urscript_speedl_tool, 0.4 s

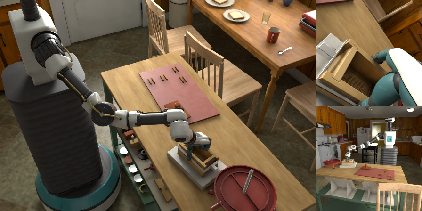R 185 1156 900, 11 99 -13, 78 -1 62, 93, tips 15 -7 124, 23 103 125, 7 100 126, -10 43 56, -22 42 51. Base. Camera 1244, 0 69 72, 100 -1 0

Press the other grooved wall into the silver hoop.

speedl(in_tool([0.000, 0.000, 0.000, 0.00, 0.00, 0.00]), a=5)
rq_move(0)
set_thumb([0.000, -0.035, -0.007])
set_index([-0.001, 0.019, -0.006])
set_middle([0.000, 0.025, -0.001])
set_ring([0.000, 0.000, 0.000])
set_little([0.000, 0.000, 0.000])
set_base([0.000, 0.000, 0.000])
